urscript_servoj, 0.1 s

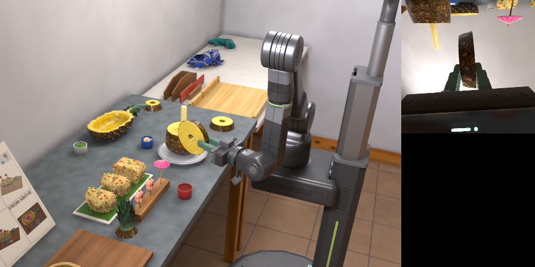R joints -85 50 128 -73 90 -7, 313 243 1047, 93 -36 -1, 36 93 -8, 26. Torso joints 513. Base. Camera -130 1545 1807, 29 -83 -47, -93 -35 4
servoj([-1.4882, 0.8683, 2.2258, -1.2812, 1.5698, -0.1206])
rq_move(195)
set_torso([0.513])
set_base([0.000, 0.000, 0.0000])

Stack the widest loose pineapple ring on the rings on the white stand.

servoj([-1.3714, 0.7875, 2.2664, -1.3260, 1.5916, -0.5140])
rq_move(219)
set_base([0.000, 0.000, 0.0005])
